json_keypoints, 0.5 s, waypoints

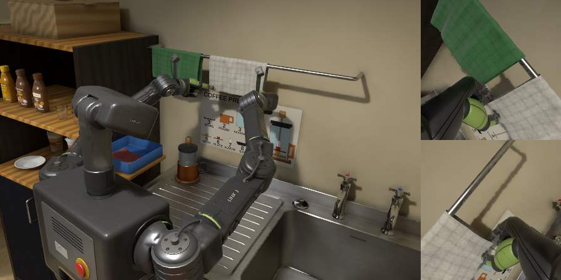R 773 69 454, 59 79 -18, 78 -61 -16, 17, tips 15 25 124, 15 70 125, 6 43 74, -10 40 66, -21 39 59. L 734 286 452, 80 -57 -18, -54 -82 16, 17, tips 15 -24 125, 15 -69 125, 7 -43 74, -10 -40 66, -22 -39 59. Base. Camera -361 -606 832, 72 57 -40, 64 -77 4
{"right": {"points": [702.7, -25.7, 474.9, 759.0, 80.3, 456.6, 787.5, 57.8, 450.9], "thumb": [15.0, 24.5, 124.3], "index": [15.4, 69.5, 125.3], "middle": [6.2, 43.1, 73.9], "ring": [-9.8, 40.1, 66.1], "little": [-21.1, 39.3, 59.3]}, "left": {"points": [637.3, 354.1, 473.5, 723.9, 270.9, 455.1, 744.0, 301.5, 449.1], "thumb": [14.8, -24.1, 124.8], "index": [15.4, -68.9, 125.0], "middle": [6.5, -43.4, 74.4], "ring": [-10.0, -39.9, 65.8], "little": [-21.8, -39.5, 59.2]}, "base": [0.0, 0.0, 0.000]}

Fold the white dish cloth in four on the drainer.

{"right": {"points": [698.8, -11.4, 476.3, 755.4, 94.4, 458.1, 783.9, 71.8, 452.3], "thumb": [15.0, 24.6, 124.3], "index": [15.1, 69.9, 125.2], "middle": [6.1, 43.2, 73.7], "ring": [-9.9, 40.1, 65.7], "little": [-21.6, 39.1, 59.2]}, "left": {"points": [639.2, 339.8, 473.4, 725.8, 256.8, 455.2, 746.1, 287.7, 449.1], "thumb": [14.8, -24.2, 124.8], "index": [15.3, -68.9, 125.0], "middle": [6.5, -43.5, 74.5], "ring": [-10.1, -39.6, 65.3], "little": [-21.3, -39.6, 58.6]}, "base": [-0.1, 0.1, 0.000]}
